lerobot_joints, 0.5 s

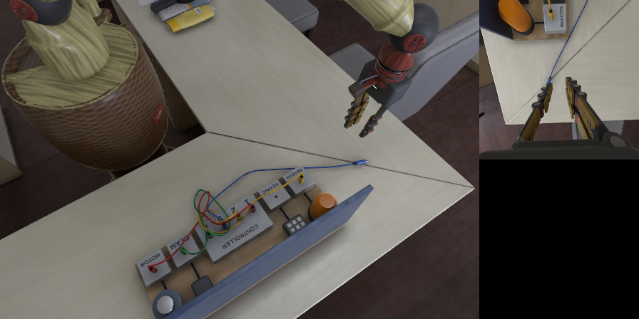R joints -1 57 0 68 -2 58 -43, 785 3 165, -4 -4 -100, -71 70 1, 30. Torso joints 253. Base. Camera 634 -512 814, -16 47 -87, 97 24 -5
{"j1.pos": -0.9, "j2.pos": 56.7, "j3.pos": -0.4, "j4.pos": 68.0, "j5.pos": -2.3, "j6.pos": 57.9, "j7.pos": -43.4, "grip.pos": 23, "t1.pos": 253.1, "forward.pos": 0.0, "left.pos": 0.0, "turn_left.pos": 0.0}

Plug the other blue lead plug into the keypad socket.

{"j1.pos": 0.6, "j2.pos": 68.0, "j3.pos": 1.0, "j4.pos": 58.6, "j5.pos": 0.0, "j6.pos": 52.3, "j7.pos": -21.6, "grip.pos": 23, "t1.pos": 253.1, "forward.pos": 0.0, "left.pos": 0.0, "turn_left.pos": 0.0}
